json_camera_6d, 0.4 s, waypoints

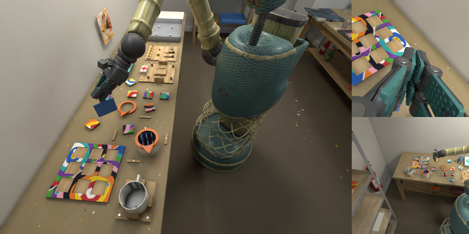R -299 -85 659, -64 73 23, -56 -65 52, 1. Base. Camera 682, 1 -65 -76
{"arm": {"position": [-0.299, -0.085, 0.659], "rotation": [-0.535, -0.203, -0.820, -0.555, -0.647, 0.522], "gripper": 0.001}, "base": [0.000, 0.000, 0.000]}

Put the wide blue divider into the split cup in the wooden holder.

{"arm": {"position": [-0.242, 0.014, 0.578], "rotation": [-0.295, -0.042, -0.955, -0.887, -0.360, 0.290], "gripper": 0.000}, "base": [0.000, 0.000, 0.000]}
